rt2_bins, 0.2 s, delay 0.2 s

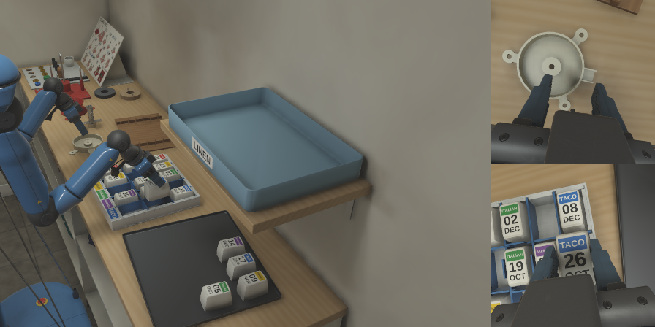R 527 -179 143, 56 0 -83, -1 -100 0, 45. L 398 349 111, 39 0 -92, 0 -100 0, 55. Base. Camera 21 -1544 1141, 45 71 -54, 86 -51 6

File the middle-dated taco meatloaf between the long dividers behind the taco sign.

0 128 128 105 128 128 128 139 128 128 128 128 128 128 106 128 128 128
